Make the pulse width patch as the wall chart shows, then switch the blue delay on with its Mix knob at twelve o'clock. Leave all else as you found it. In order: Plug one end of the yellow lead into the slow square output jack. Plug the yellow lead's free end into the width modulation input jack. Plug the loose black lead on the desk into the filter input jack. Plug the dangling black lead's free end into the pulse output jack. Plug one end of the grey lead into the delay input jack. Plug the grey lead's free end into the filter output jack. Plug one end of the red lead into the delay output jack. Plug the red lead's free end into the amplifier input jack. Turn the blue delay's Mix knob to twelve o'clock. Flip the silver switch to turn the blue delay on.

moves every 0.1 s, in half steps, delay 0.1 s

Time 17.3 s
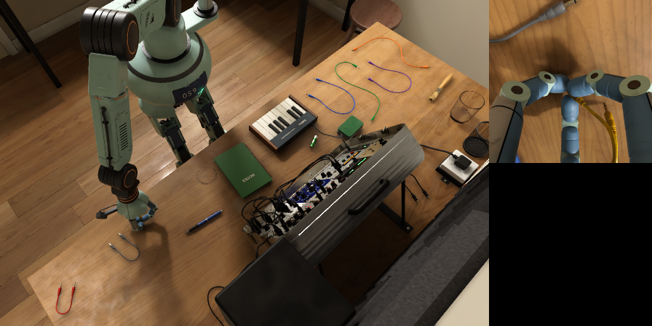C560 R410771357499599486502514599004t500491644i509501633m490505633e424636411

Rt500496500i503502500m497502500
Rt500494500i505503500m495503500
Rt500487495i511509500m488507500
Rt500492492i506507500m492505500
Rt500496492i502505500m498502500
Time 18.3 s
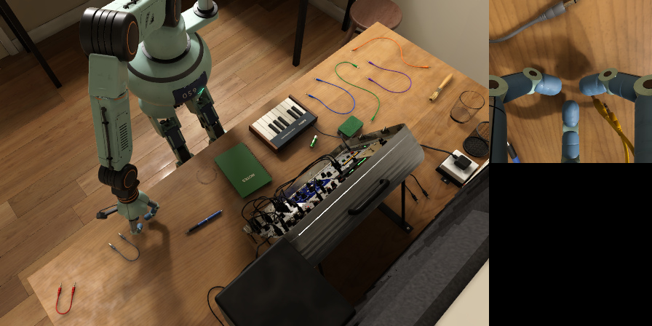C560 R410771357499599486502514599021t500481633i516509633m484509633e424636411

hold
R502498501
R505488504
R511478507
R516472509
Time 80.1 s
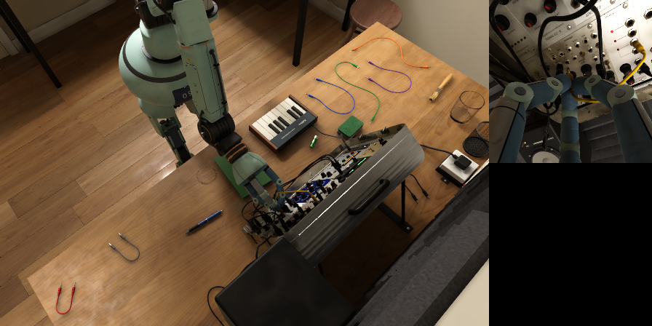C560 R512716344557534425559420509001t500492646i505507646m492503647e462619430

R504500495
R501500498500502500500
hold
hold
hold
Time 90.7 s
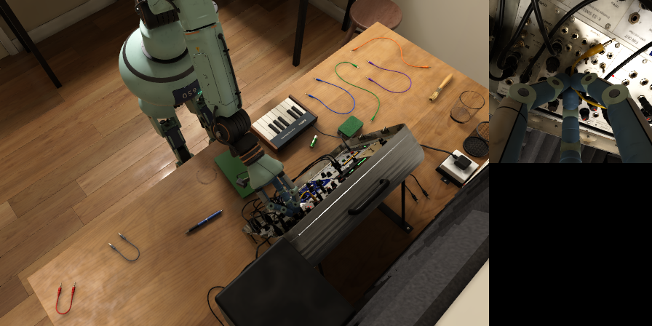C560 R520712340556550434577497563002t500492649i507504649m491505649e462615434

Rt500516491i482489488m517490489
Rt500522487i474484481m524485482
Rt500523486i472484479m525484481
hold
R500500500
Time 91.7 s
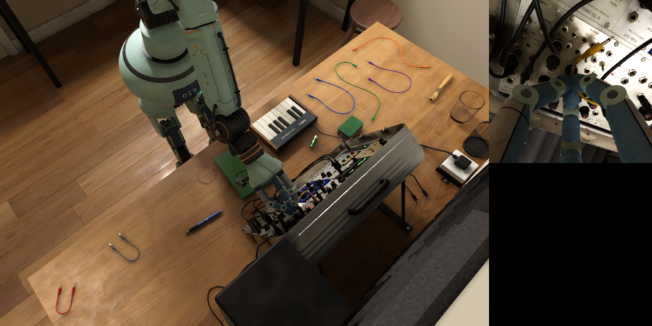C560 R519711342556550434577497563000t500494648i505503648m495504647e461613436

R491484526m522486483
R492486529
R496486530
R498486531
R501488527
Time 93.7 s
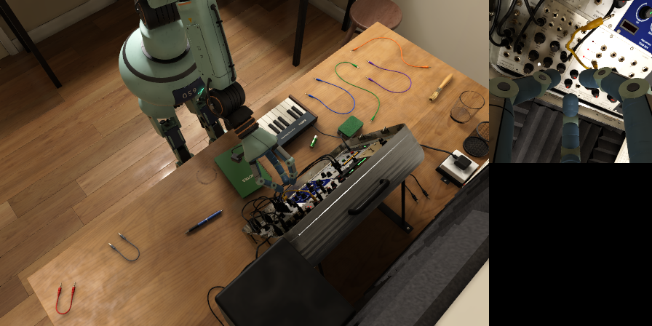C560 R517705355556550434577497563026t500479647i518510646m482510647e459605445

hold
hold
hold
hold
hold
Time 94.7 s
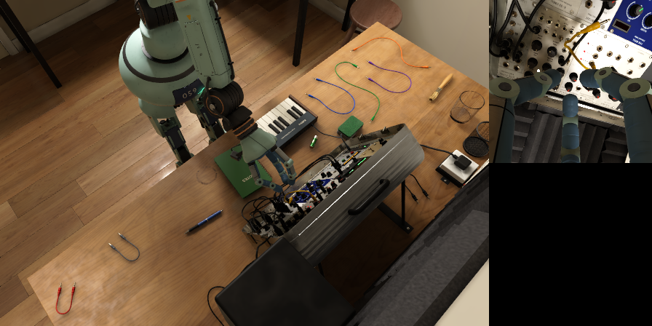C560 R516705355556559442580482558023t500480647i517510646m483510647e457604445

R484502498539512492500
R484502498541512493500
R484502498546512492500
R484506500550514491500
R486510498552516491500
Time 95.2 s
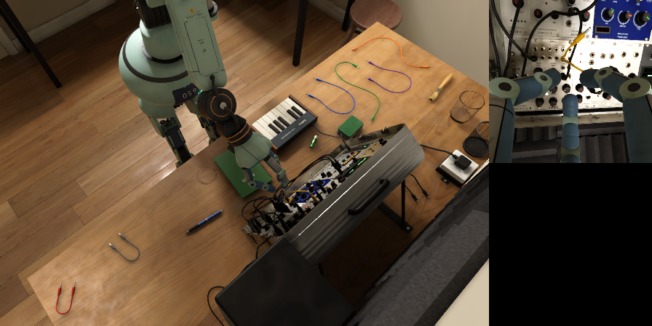C560 R512706355556574462582456536023t500480647i517510646m483510646e454605442

R491512495552514491500
R493514494552514491500
R492514492552516491500
R494512492551516489500
R494512492549514488500
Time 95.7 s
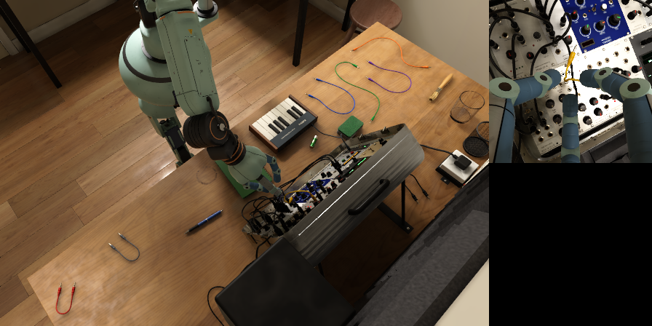C560 R510709354559580492580441498023t500480647i517510646m483510646e453615430

R495512495546512490500
R495510495542512491500
R497508495529508493500
R497506497518506496500
R498502499509502498500
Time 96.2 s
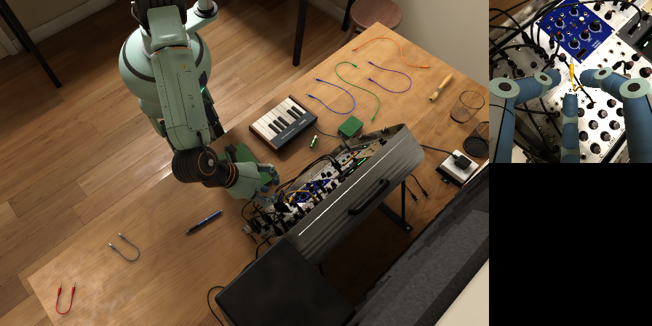C560 R508712353566574514574441468023t500480647i517510646m483510646e452626420

R500500500502500499500
hold
hold
R505502497491498502500t500501499m501499499
R509502496481494503500t500506498i494497498m507496497
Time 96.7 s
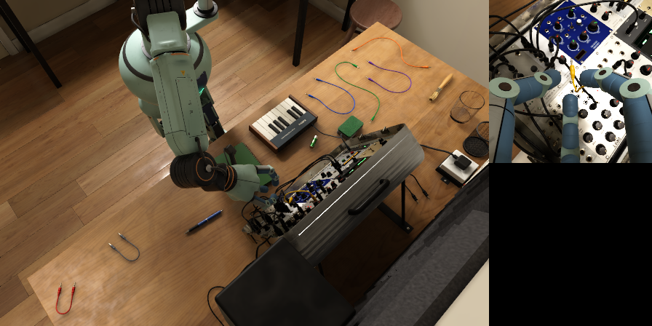C560 R508712353566574515573441467023t500480647i517510646m483510646e452626420

R516504496467490506500t500503500i498499500m502499500
R518506495459488507500t500505498i494496497m506497497
R521508493452486508500t500498501i502501501m498502501
R521508493452486508500t500505498i494496497m506497497
R521508493454486508500t500497501i503502502m496502502
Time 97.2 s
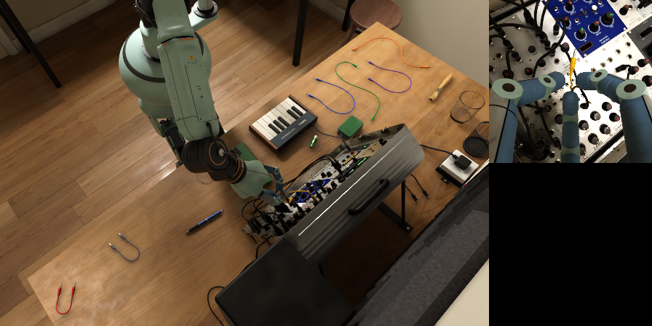C560 R513714351561579494579439497014t500484645i513508645m487508645e455619427

R517506492461488508500t500504498i495497498m505497498
R514510495474492505500t500497502i503502503m497502503
R512510495485496502500m498501502
R512512495i504502502
R512514495
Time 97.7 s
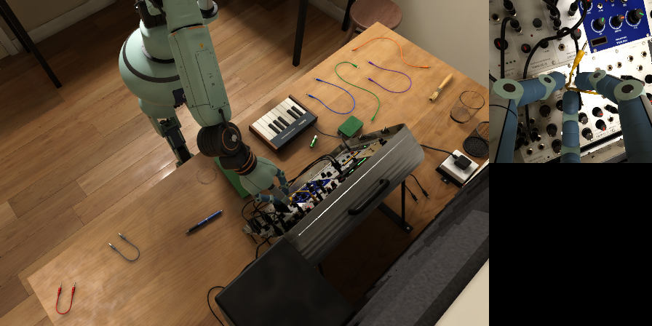C560 R517716349558578479581445519016t500484647i513508647m486508646e458617429

R512516495
R511514497
R506510500
hold
R500500500
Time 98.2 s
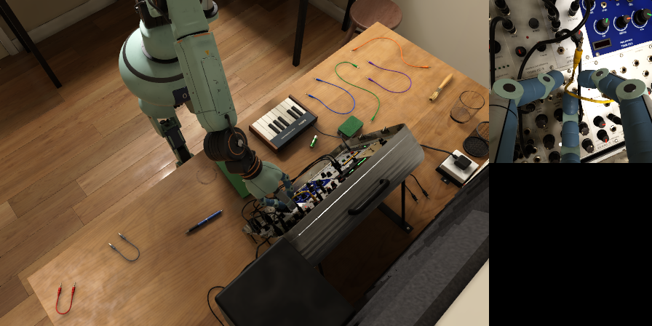C560 R519720348558578479581445519018t500483647i515508647m486508647e459619428

hold
hold
hold
R495498495
R491496489
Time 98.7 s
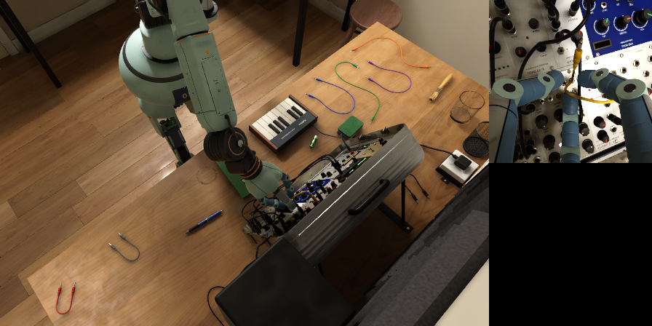C560 R519720348558578479581445519018t500483647i515508647m485508647e459620428

hold
hold
hold
hold
hold
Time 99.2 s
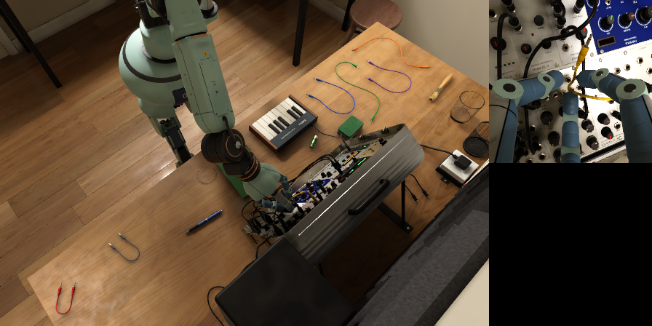C560 R518719346558578479581445519018t500483647i515508647m486508647e459620427

hold
Rt500506500i496498500m504498500
hold
Rt500506500i495498500m505497500
Rt500506500i495497500m505497500
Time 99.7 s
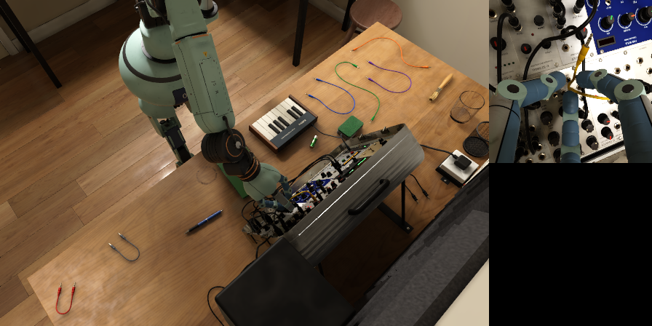C560 R518719346558578479581445519010t500488647i512507647m488507647e459620427

Rt500506500i495497500m505497500
Rt500506500i495497500m505497500
Rt500506499i495497499m506497499
Rt500507499i494496499m507496499
Ri494496499m507495499
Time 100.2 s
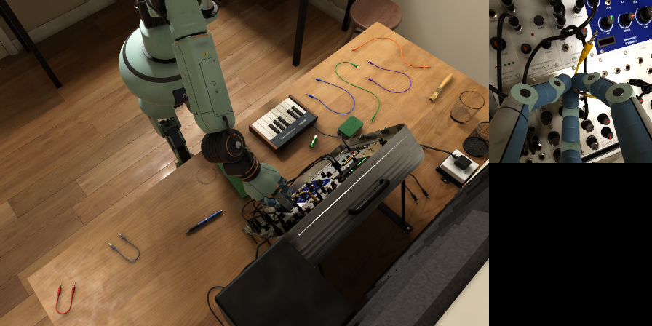C560 R518719346558578478581445519001t500494648i508505648m492505649e459620427

Rt500504498i497497498m505497497
Rt500510495i490494494m512493493
Rt500515492i485491490m517490489
Rt500517491i482489488m520488487
Rt500517491
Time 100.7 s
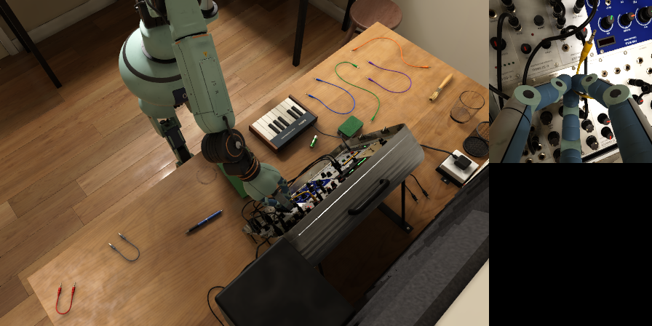C560 R518719346558578478581445519000t500495648i505504647m493505649e459620427

hold
hold
R499496502494502498500
R498494506488506497500
R497490510483510493500
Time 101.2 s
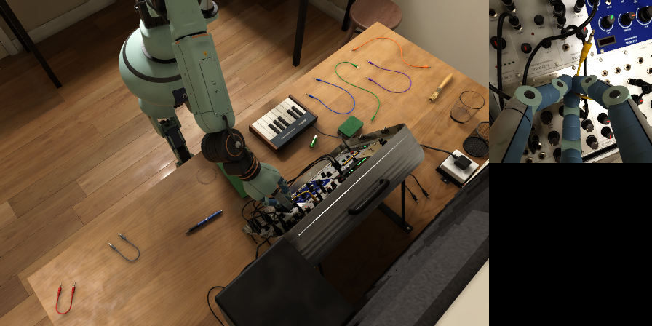C560 R518719347559577475581445519000t500495648i505505647m493506649e459618429

R497488512480514490500
R497484512477514492500
R496486514475514491500
R496486514475516491500
R495486511475516491500
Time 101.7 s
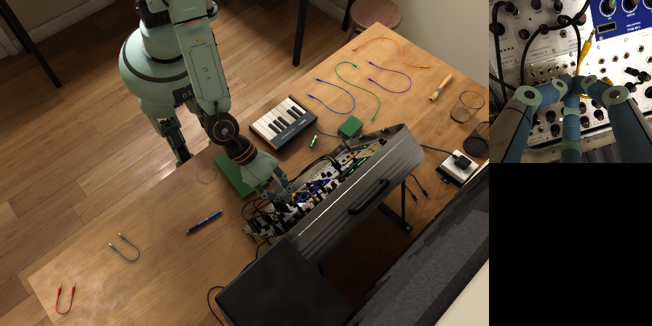C560 R517715349560565454579442521000t500495648i505505647m493506649e458611436

R495486509475514491500
R495488509477514492500
R495490505485512494500
R495494503491508495500
R498496501
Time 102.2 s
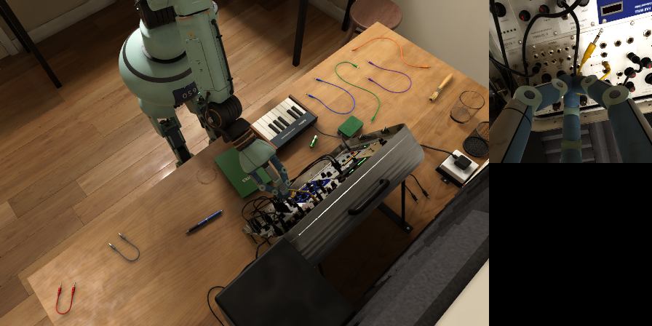C560 R516711351557551436578441522000t500495648i505505647m493506649e460609439

R498498499498500499500
hold
hold
R501488504494504498500
R504476509486510496500
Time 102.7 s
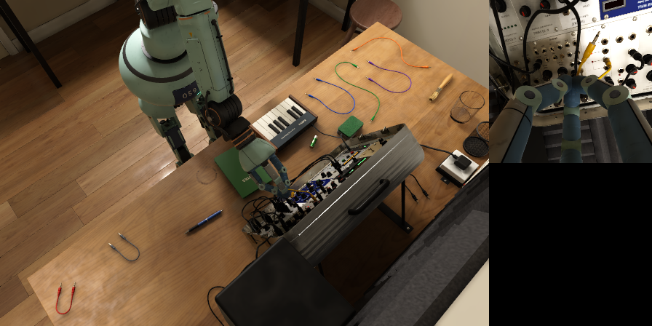C560 R516711351557550434578441522000t500495648i505505647m493506649e460609440

R505470512483514495500
R505468512481514495500
R505466514477516492500
R504466518474520491500
R507472521470524490500
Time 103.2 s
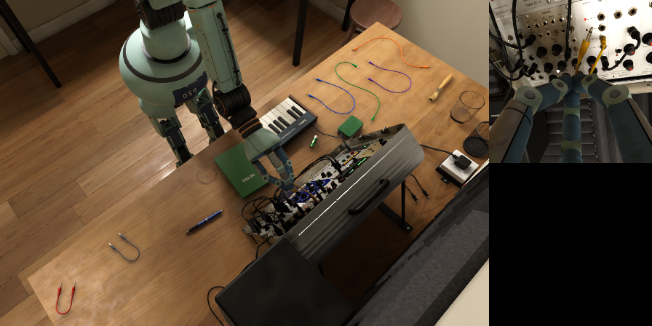C560 R519703354549535420578441522000t500495648i507504649m493506649e465608444

R506484522466526489500
R506502522466526489500
R509518521465524491500
R510528517471522492500
R508536515475518491500
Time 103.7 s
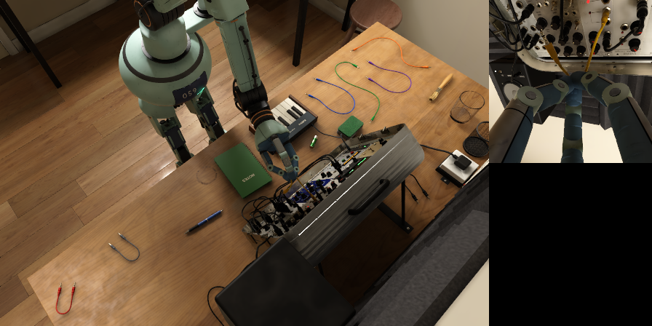C560 R520703359531505405578441522000t500497648i508503649m496507649e481620441

R509538513479516494500
R509536511483514495500
R508532508485512496500
R505526505486508496500
R501516502
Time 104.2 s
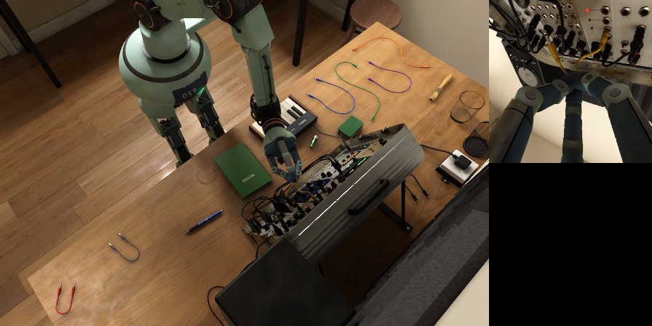C560 R522711362518487402578441522000t500497648i508503649m496507649e493637438

hold
hold
hold
R502496501513496499500
R502492501525492499500
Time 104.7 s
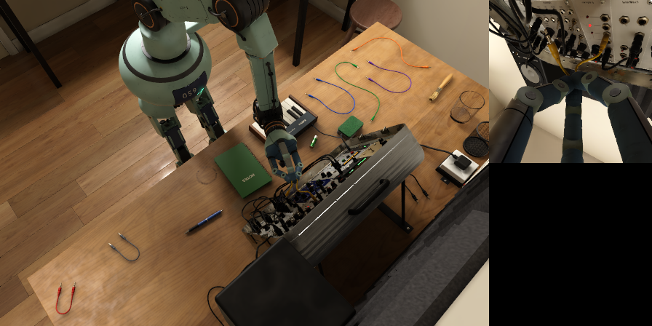C560 R522713362517486402578441522000t500497648i508503649m496507649e492636438

R502488501529490500500
R502488499531490500500
R503488497534490499500
R505486497534488499500
R505486497535488499500
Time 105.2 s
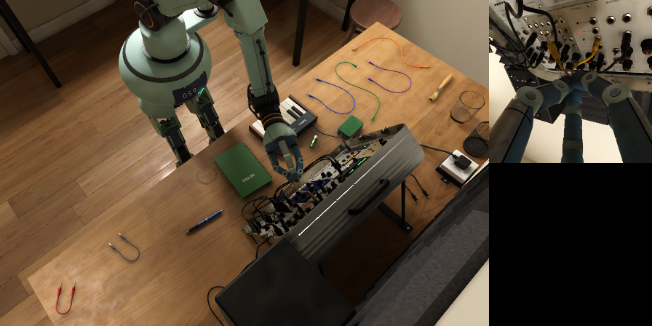C560 R523710362526514405575435511000t500497648i508503649m496507649e482619444

R505486497535488499500
R505486497535488499500
R505486495537488502500
R505486495536486504500
R505486495534486505500
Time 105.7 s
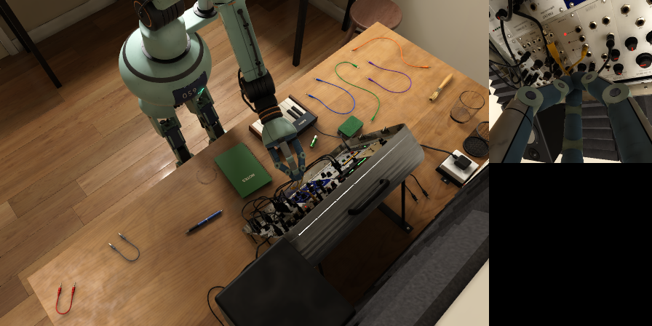C560 R525707361537543418575433498000t500497648i508503649m496507648e469607449

R507486496533488507500
R508486494533488509500
R508488494532486513500
R508486494531486515500
R508486494531488515500
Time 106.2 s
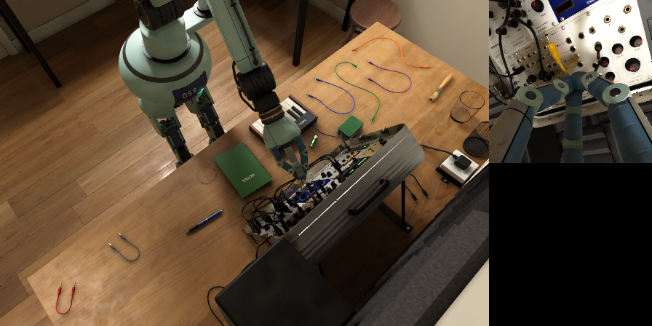C560 R527704360541569440581442489000t500497648i508503649m496507648e463603451

R509488496529488516500
R510488494526488519500
R510488494524490519500
R507490496522490518500
R507492496520490518500
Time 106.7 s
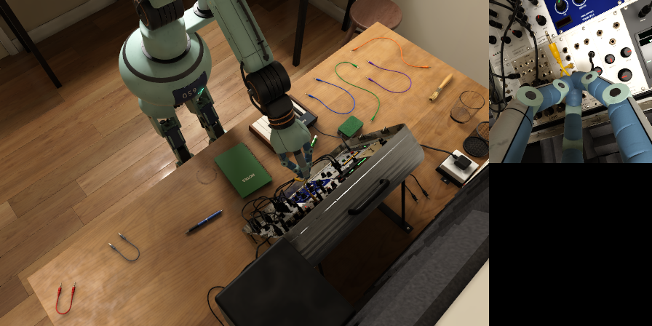C560 R529701360533587463590460485000t500497648i508503649m496507648e465607446

R509492496519492520500
R509492496516494519500
R507492498514496516500
R505494497513496514500
hold
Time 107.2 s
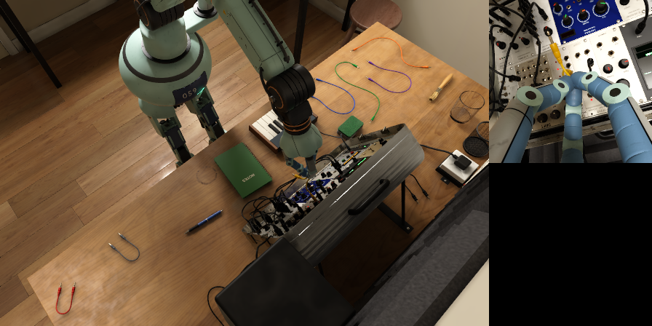C560 R531699359519596479596478486000t500497648i508503649m496507648e471615440

R502500501501500502500
R501498502499500502500
hold
R500500500
Rt500514492
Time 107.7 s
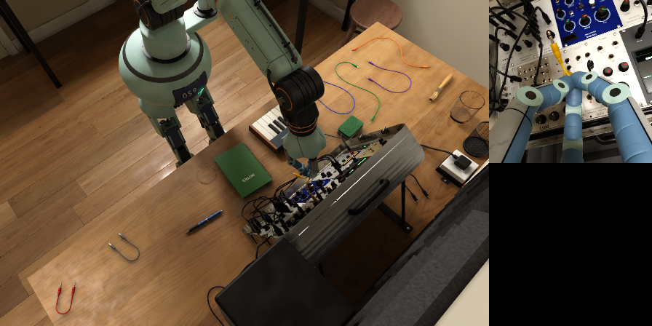C560 R531699359517597481597481486000t500497648i508503649m496507648e472615439

Rt500507495i487494492m510490492
Rt500493498i499501496m497498496
Rt500484499i508506498m488503498
Rt500483499i509508498m486504498
Ri509509500m487505500
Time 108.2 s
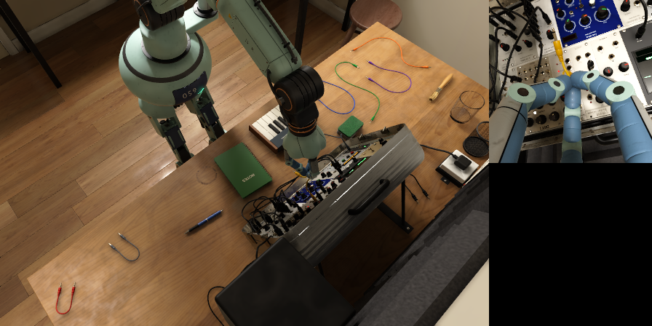C560 R531699359517597481597481486009t500487646i511505646m490507646e472615439

Rt500496500i505504500m494502500
Ri501501501m498501501
hold
Rm501500500
hold
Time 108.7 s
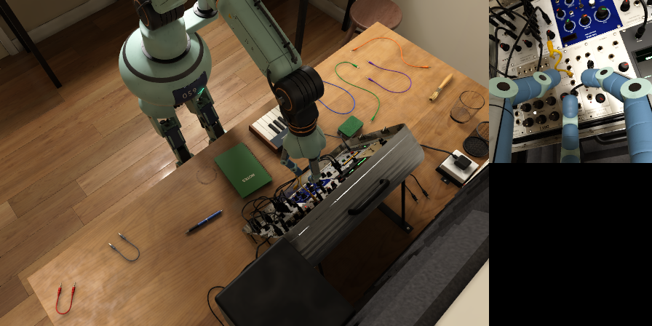C560 R531699359517597481597481486025t500480646i517511647m482510647e471615439

hold
hold
hold
hold
hold
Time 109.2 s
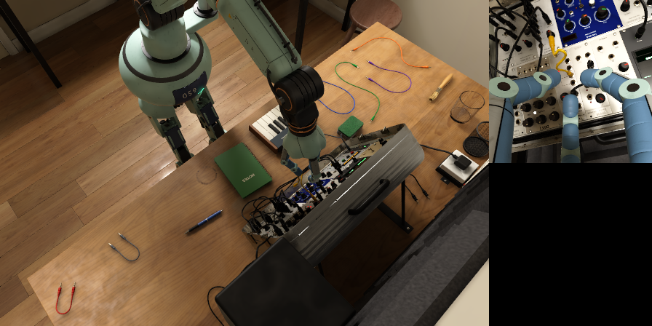C560 R531699359517597481597481486024t500480646i517510647m482510646e472615439

hold
R498502499503504503500t500495500i505502499m496502500
R494504498509508506500
R490506497514512510500i504502500
R486510498517514513500
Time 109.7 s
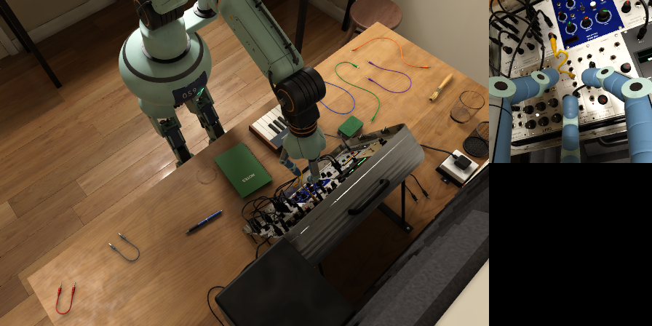C560 R530699359513598485597484481032t500476646i521512646m480512646e473619437

R486510498519516513500
R486508498517516513500
R488508499514512510500
R494504500509506506500
R496502499505504504500
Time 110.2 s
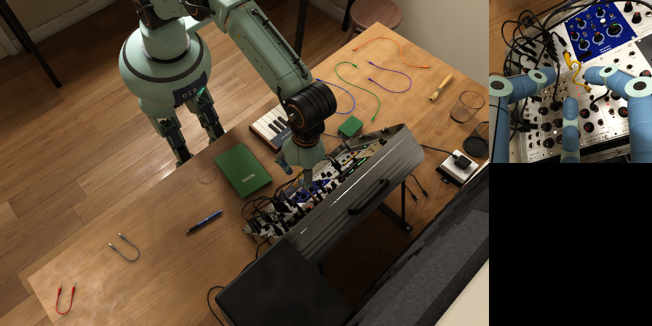C560 R526702359501600499595498468034t500475646i522512647m479512646e476628431

hold
R500502500
hold
Rt500497500i503502500m497502500
R500504500499506502500
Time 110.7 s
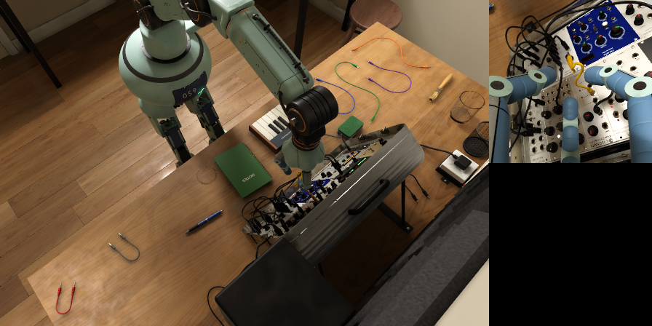C560 R526702359500600500594500467034t500475646i522513647m479512646e477628430

R501508498501514502500
R502514499505522505500
R502516499505528505500
R502518499505530505500
R502516501505528505500
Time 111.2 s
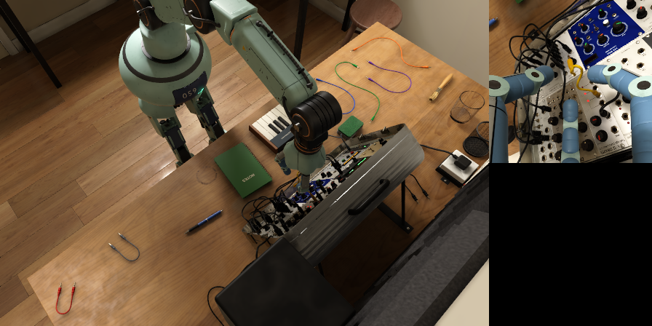C560 R526705359497600503587504450040t500472646i525514647m476514646e479634428

R500520500503520505500
R500522500501510502500
R500524500
R500524500500502500500
R500526500
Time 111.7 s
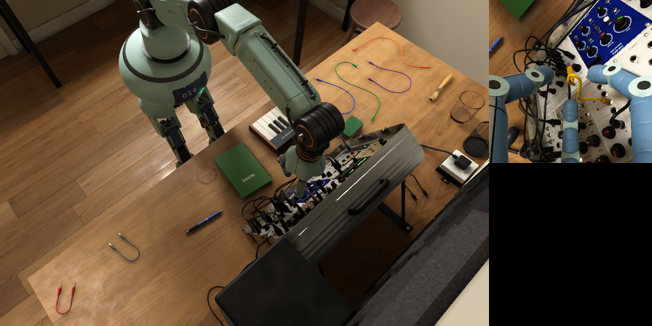C560 R526711359495600506579508440040t500472646i525514647m476514646e480638426

R500522500
R500514500
hold
hold
hold
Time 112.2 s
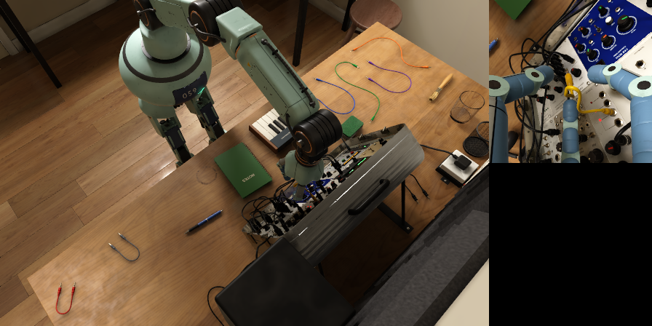C560 R526715359495600506579508439040t500472646i525514647m476514646e480638426

R499506502503500503500t500505500i495497500m504498500
R499512502505500505500
R500514500505500504500m504498500
R500510500505500504500t500505500i495497500m504498500
R500508500t500505500i495497500m504498500
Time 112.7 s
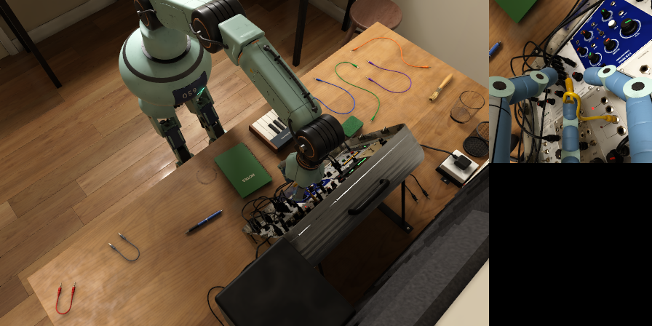C560 R526717360491599510579513440030t500478646i520511647m480512646e482644424

Ri495497500m504498500
Rt500505500i495497500m504497500
Rt500505500i495497500m504497500
Ri495497500m504497500
Rt500505500i495497499m504498500
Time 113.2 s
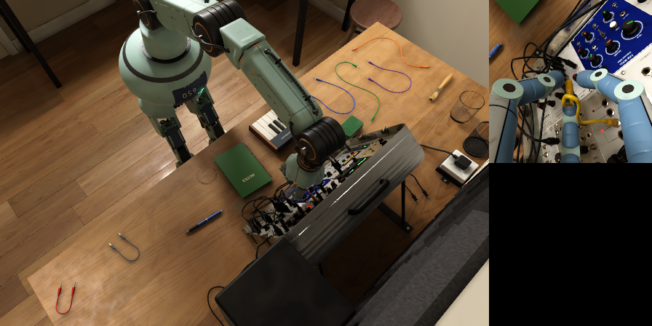C560 R526718360491599510579513440015t500485646i512507647m485508646e482644424

Rt500505500i495497499m504498500
Rt500505500i495497500m504498500
Rt500505500m504498500
Rt500501500i500499500m504497500
Rt500503498i495497497m504497498
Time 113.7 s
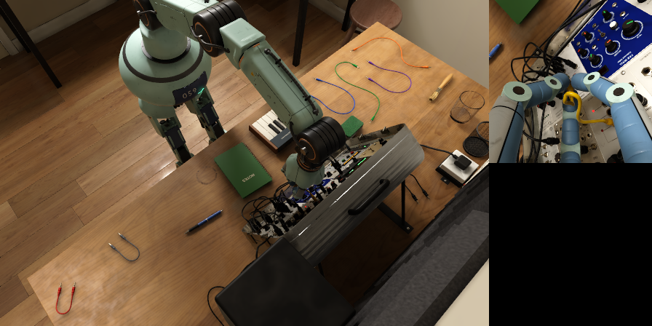C560 R526718360491599510579513440005t500490647i508505648m489506647e482644424

Rt500510494i487492491m512493492
Rt500513493i483491489m515492490
Ri485491490
hold
hold
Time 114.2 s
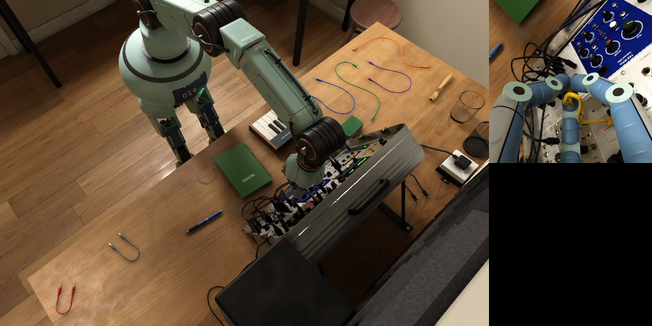C560 R526718360491599510579513440002t500491646i507504646m491505646e482644424

Rt500511494
hold
hold
R499498498492498498500
R497496495485496496500
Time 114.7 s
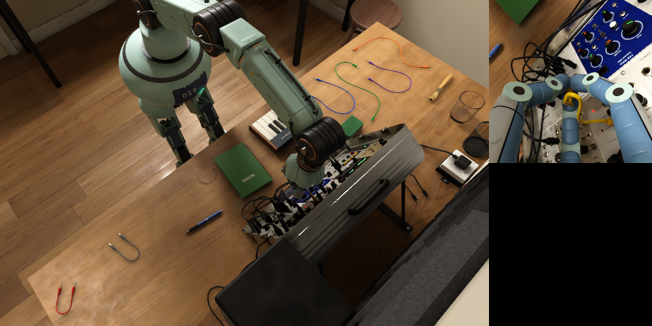C560 R526718359492599508579512440002t500491646i507504646m491505646e482642424

R497492497478496496500t500512493i485491490m515492490
R495492496473494493500i484491489m516491489
R491492495468490489500t500513492i483490488m517491488
R487494494462488486500t500515492i481489487m519489487
R485496496459484483500t500515491i480488486m520489486
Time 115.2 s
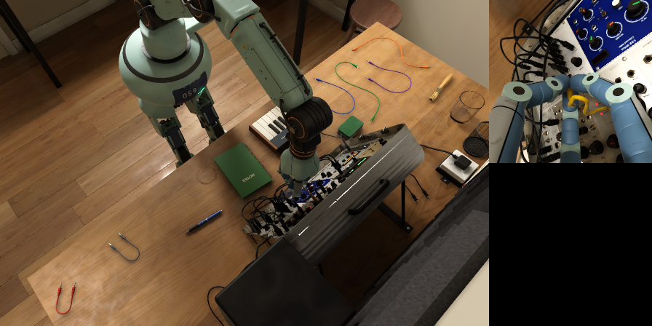C560 R524716357500598481583489446002t500492646i506504646m491505646e476623434

R481496495456482480500
R475498491455480473500i481489486
R476500489458480470500
R475504487461480469500t500515491i480489485
R475506485463482467500
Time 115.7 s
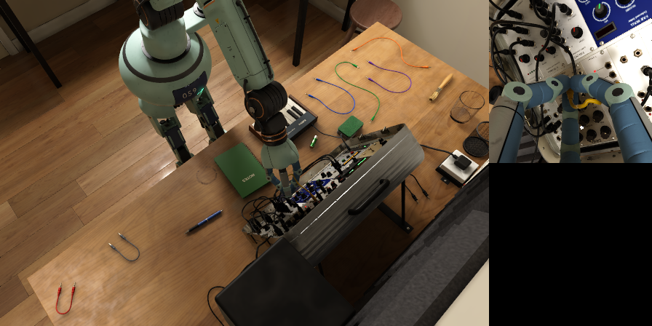C560 R519715353529580447583452473001t500492646i506504646m490505646e466609443

R476506481467484468500
R479506480475486470500
R483508479480490474500
R487508478483492477500
R491506479488494484500
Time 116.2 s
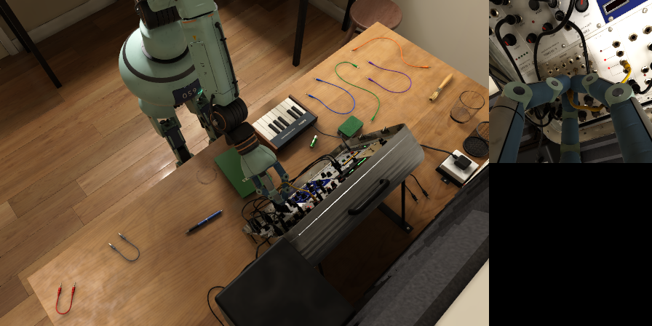C560 R515716348553555436569428496001t500492646i506504646m490505646e461612436

R495506480491496487500
R499504481494498492500
R500504484497498495500
R502504486
R503504488498500499500
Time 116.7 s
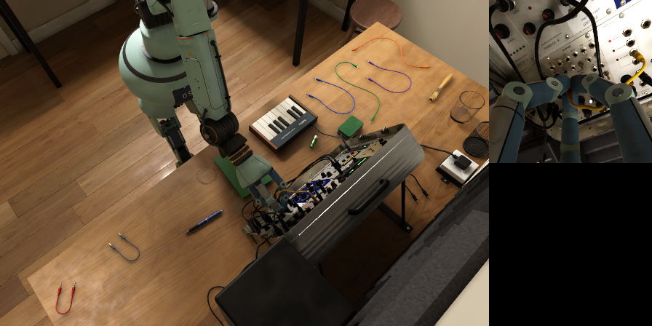C560 R514717343558548435564424501001t500492646i506504646m490505646e460616431

hold
hold
hold
hold
R503504497
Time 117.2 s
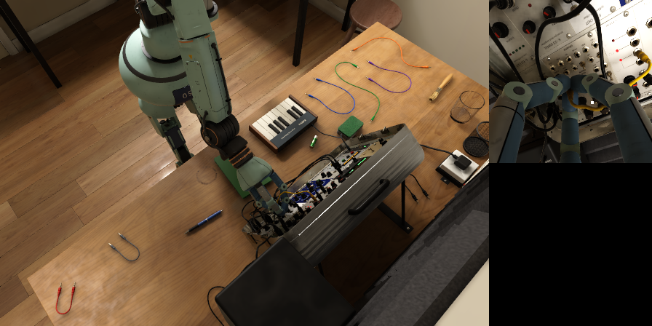C560 R515717342558548434565424502001t500492646i506504646m490505646e461617431

R504506495
R504508495
R504508495
R504506495
R504504495
